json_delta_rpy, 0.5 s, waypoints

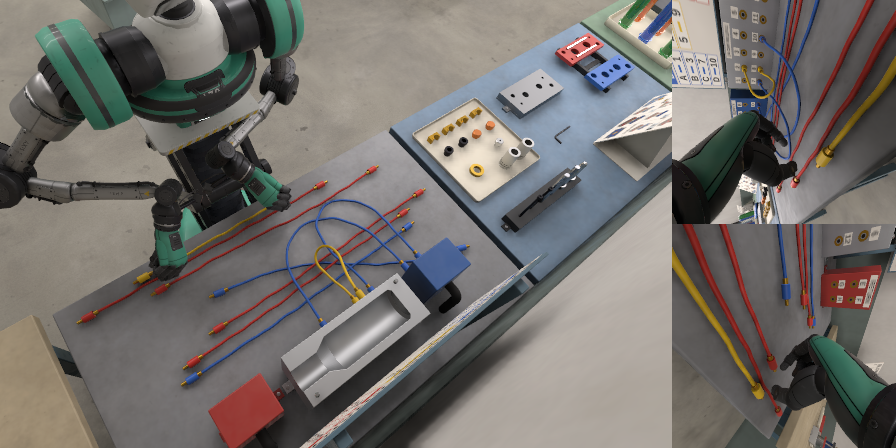R 254 -290 56, -12 -68 -72, 97 8 -23, 14, tips 15 26 124, 15 68 126, 6 43 74, -10 40 66, -22 39 59. L 255 84 61, 6 66 -75, -100 8 -1, 15, tips 16 -26 124, 15 -68 125, 6 -44 74, -10 -40 66, -21 -39 60. Base. Camera 752 -238 1068, -31 35 -89, 60 79 10

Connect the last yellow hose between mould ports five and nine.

{"right": {"position": {"x": -27.7, "y": -34.9, "z": -14.8}, "rotation": {"roll": 1.7, "pitch": -12.8, "yaw": -4.7}, "thumb": {"thumb_x": 0.9, "thumb_y": 0.1, "thumb_z": 0.1}, "index": {"index_x": -0.3, "index_y": 0.2, "index_z": 0.0}, "middle": {"middle_x": -0.1, "middle_y": 0.9, "middle_z": -0.5}, "ring": {"ring_x": 0.0, "ring_y": 0.1, "ring_z": 0.0}, "little": {"little_x": 0.1, "little_y": 0.2, "little_z": -0.7}}, "left": {"position": {"x": -25.8, "y": -17.1, "z": -15.6}, "rotation": {"roll": 0.2, "pitch": 0.1, "yaw": 4.6}, "thumb": {"thumb_x": 0.8, "thumb_y": 0.4, "thumb_z": 0.0}, "index": {"index_x": -0.2, "index_y": 0.4, "index_z": -0.1}, "middle": {"middle_x": -0.2, "middle_y": 0.5, "middle_z": -0.3}, "ring": {"ring_x": 0.0, "ring_y": 0.0, "ring_z": 0.1}, "little": {"little_x": -0.6, "little_y": 0.0, "little_z": -0.6}}, "base": {"forward": -0.1, "left": 0.0, "turn_left": 0.0}}
